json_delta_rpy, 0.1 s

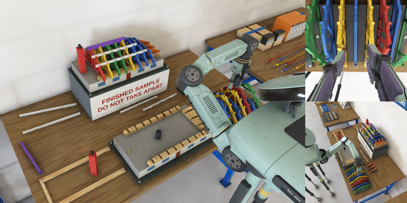R 558 -338 189, -1 1 -100, 0 -100 -1, 38. Base. Camera -60 701 1062, 57 -46 -68, -58 -81 7

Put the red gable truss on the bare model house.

{"arm": {"position": {"x": 0.2, "y": -20.0, "z": -3.9}}}
